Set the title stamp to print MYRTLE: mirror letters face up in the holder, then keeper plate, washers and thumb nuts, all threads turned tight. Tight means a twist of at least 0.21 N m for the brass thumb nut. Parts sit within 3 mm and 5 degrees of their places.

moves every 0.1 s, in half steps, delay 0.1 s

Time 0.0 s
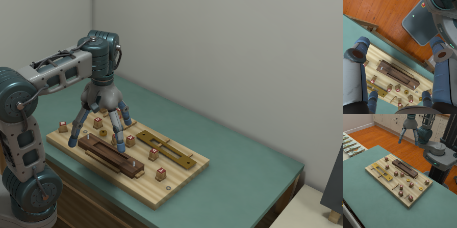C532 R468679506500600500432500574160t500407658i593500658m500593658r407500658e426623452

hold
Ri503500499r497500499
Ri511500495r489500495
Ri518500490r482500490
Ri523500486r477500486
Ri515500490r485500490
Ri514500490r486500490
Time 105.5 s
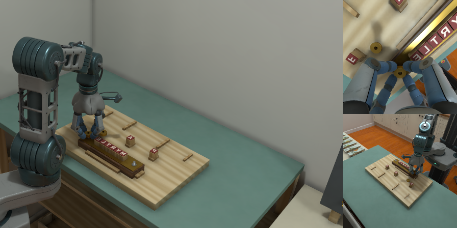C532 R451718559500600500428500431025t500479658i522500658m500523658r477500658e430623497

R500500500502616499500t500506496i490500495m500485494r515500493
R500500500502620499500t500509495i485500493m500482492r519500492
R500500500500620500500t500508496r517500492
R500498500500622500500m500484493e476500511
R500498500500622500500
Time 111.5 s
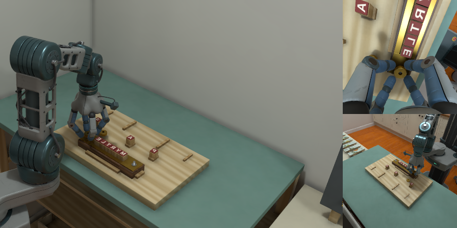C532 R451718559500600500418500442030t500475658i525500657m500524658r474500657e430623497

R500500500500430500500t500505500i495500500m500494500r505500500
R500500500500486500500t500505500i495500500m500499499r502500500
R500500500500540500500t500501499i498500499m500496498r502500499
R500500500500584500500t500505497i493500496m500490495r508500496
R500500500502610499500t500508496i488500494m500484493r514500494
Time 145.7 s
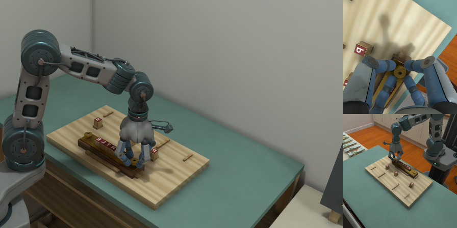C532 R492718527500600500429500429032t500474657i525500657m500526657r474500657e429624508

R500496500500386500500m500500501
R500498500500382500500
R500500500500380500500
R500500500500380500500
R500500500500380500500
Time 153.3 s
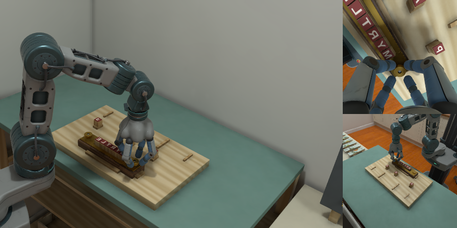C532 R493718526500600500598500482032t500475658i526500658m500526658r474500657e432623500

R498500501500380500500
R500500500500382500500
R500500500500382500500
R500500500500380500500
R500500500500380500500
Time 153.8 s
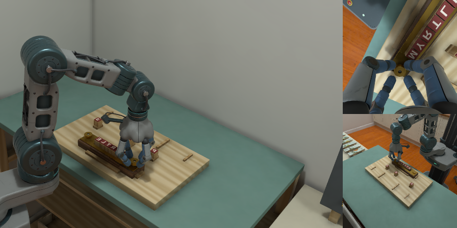C532 R492718527500600500561500579032t500475658i526500658m500526658r474500657e435623494

R500500500500382500500
R500500500500382500500
R500500500500380500500
R500500500500380500500
R500502500500382500500
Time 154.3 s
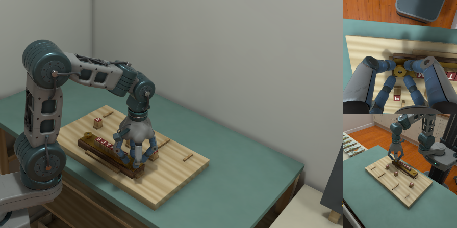C532 R492718526500600500457500590032t500475658i526500658m500526658r474500657e438623489

R500504500500382500500
R502506499500380500500
R502504499500380500500
R500500500502386499500t500506500i494500500m500494500r505500500
R500498500502404499500
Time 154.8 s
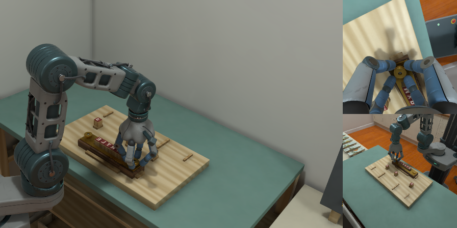C532 R493719526500600500400500504032t500475658i525500658m500526658r474500657e442623485

R499500498500432500500t500506500i494500500m500494500
R500500500500486500500t500501499m500499499
R500500500500540500500t500505498i494500497m500493497r506500498
R500502500500582500500t500508496i488500494m500487494r512500495
R500500500500608500500t500511494i484500491m500482491r516500492
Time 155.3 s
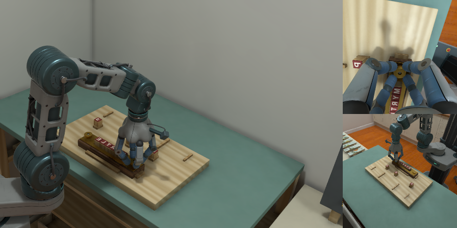C532 R492719526500600500401500486023t500479658i520500658m500522658r478500658e442623485

R500500500500618500500t500510495i485500492
R500500500500620500500
R500498500500620500500m500484492
R501498502500620500500e483498525
R501500502500620500500
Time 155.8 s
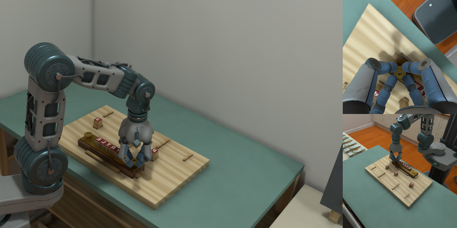C532 R492719526500600500441500581022t500480657i520500657m500521658r479500657e438623490

R501500502500620500500
R503498501500618500500
R503498501500618500500
R503500501500620500500
R503500501500620500500
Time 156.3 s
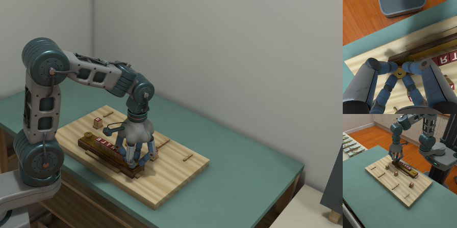C532 R492719526500600500544500590022t500480657i520500657m500521658r479500657e435623495

R503498501500620500500
R502498499500620500500
R502500499500620500500
R502500499500618500500
R502498499500618500500
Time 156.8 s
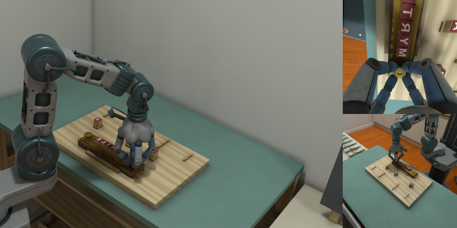C532 R492719527500600500600500502022t500480657i520500657m500521657r479500657e432623500

R502498499500620500500
R502500499500620500500
R501500497500620500500
R501498497500620500500
R501500497500620500500
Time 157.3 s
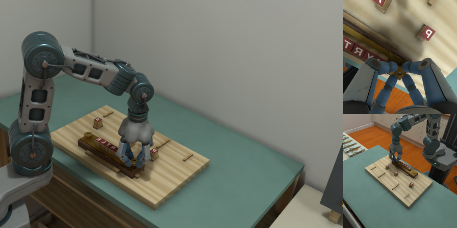C532 R492719527500600500548500412022t500480657i520500657m500521657r479500657e431624505

R501500497500618500500
R499498498500618500500
R499500498500620500500
R499500498500616500500t500507497i489500495m500488495r511500495
R500498500500598500500t500502499i496500498m500496498r504500498
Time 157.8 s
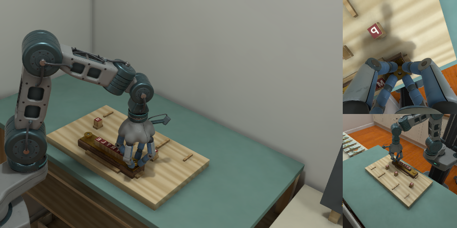C532 R492719526500600501444500417022t500480657i520500657m500521657r479500657e429624508

R500498500500574500500t500499500i501500500m500501500r499500500
R500500500500540500500t500497500i503500500m500503500r497500500
Rt500496500i504500500m500504500r496500500
hold
Ri503500500r499500500
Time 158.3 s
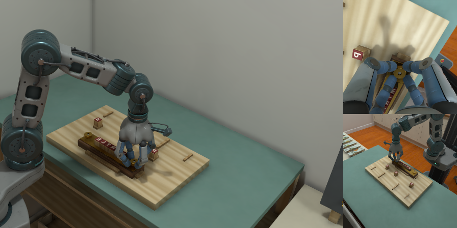C532 R492719526500600501413500450029t500476657i523500657m500525658r475500657e429624509

Rt500499500
R500498500500486500500t500499500
R500496500500462500500i501500500
R500496500500432500500
R500496500500406500500
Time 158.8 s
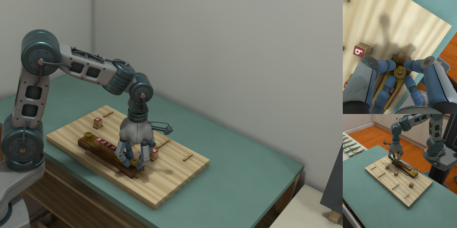C532 R492718526500600501425501434032t500474657i526500657m500526658r474500657e429624508

R500496500500390500500
R500498500500384500500
R500500500500384500500
R500500500500384500500
R499500498500384500500
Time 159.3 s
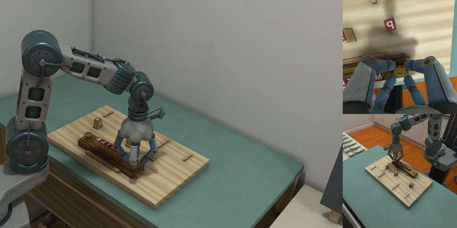C532 R492718527500600500516500401033t500474657i526500657m500526658r475500657e430624505

R500500500500384500500
R500500500500384500500
R500500500500384500500
R502500499500384500500
R502500499500384500500
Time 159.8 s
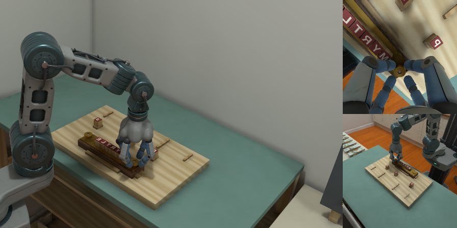C532 R492718526500600500594500466033t500474657i526500657m500526658r475500657e432623501

R500500500500386500500
R500500500500386500500
R500500500500384500500
R500500500500384500500
R500500500500384500500
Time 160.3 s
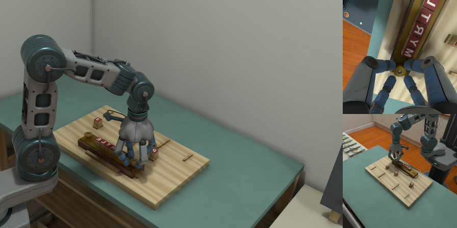C532 R492718526500600500575500566033t500474657i526500657m500526658r475500657e434623496

R500502500500384500500
R500504500500384500500
R500504500500384500500
R500504500500386500500
R500502500500386500500
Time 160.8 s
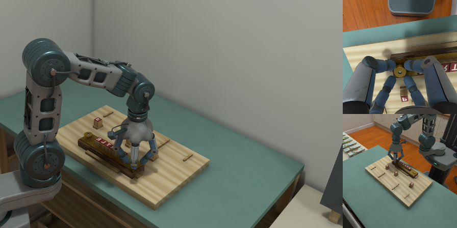C532 R492719527500600500479500598033t500474657i526500657m500526658r475500657e437623491

R499500498500396500500t500505500i495500500m500494499r504500500
R499500498500416500500
Rt500505500i495500500m500494500r505500500
R502500499500512500500t500501500i498500500m500501500r505500500
R501500502500558500500t500505498i492500497m500492497r507500497
